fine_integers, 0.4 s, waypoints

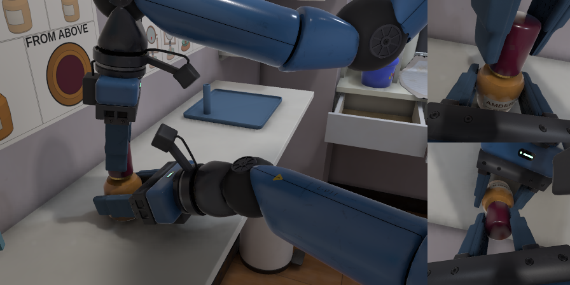R 537 124 101, 12 8 -99, -60 80 0, 35. L 547 126 33, 95 11 -29, 12 -99 0, 59. Base. Camera 173 467 358, 46 -77 -45, -86 -51 -1
53692,12449,10103,-9478,28499,624,3506,54664,12586,3261,-24692,-1439,-18245,5931,0,0,0

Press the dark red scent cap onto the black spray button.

53655,12478,10244,-9481,28503,611,6006,54699,12546,3210,-24698,-1550,-18204,9400,8,-2,1
